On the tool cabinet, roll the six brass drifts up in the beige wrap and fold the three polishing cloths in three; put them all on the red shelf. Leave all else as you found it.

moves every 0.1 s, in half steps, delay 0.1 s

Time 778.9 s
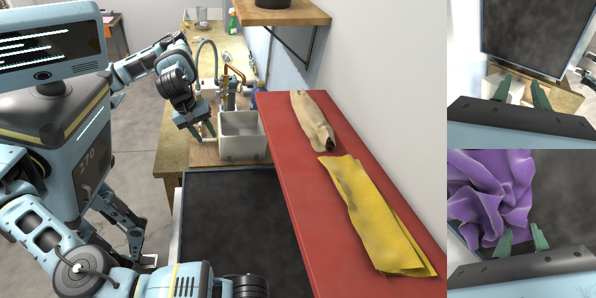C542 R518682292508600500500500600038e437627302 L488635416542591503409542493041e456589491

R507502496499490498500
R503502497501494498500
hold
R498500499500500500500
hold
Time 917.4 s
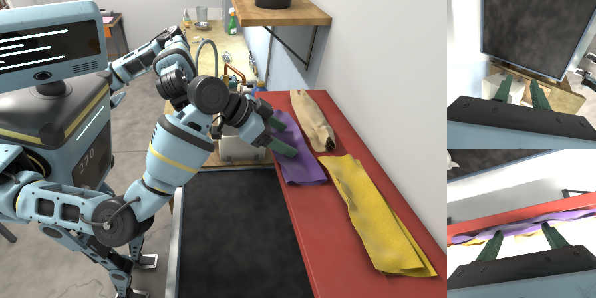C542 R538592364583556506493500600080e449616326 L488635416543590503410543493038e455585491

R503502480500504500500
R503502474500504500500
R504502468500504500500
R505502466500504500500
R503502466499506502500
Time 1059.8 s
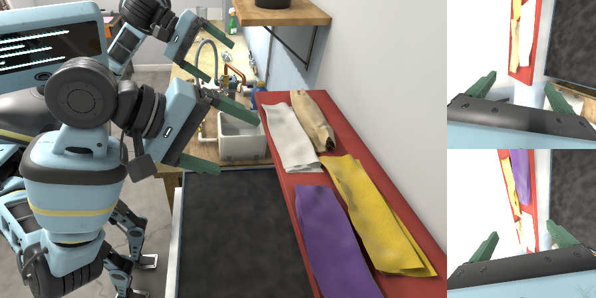C542 R506565328583553518448585489100e434607299 L499566405583553485448585510100e437559486

hold
hold
hold
hold
hold
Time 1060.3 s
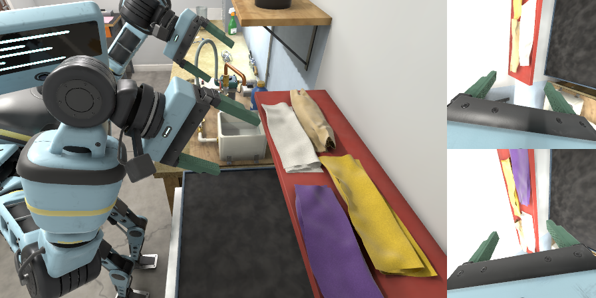C542 R506565327583553518448585489100e434606298 L499566405583553485448585509100e437559485

hold
hold
hold
hold
hold
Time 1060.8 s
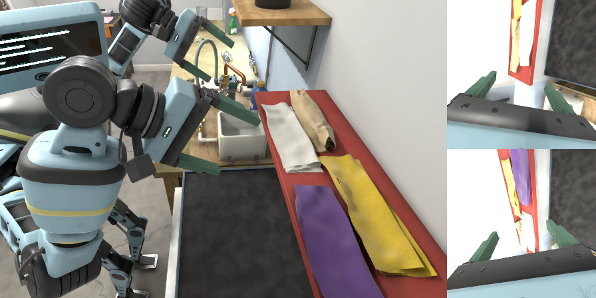C542 R506565327583553518448585489100e434606298 L499566405583553485448585509100e437559485

done
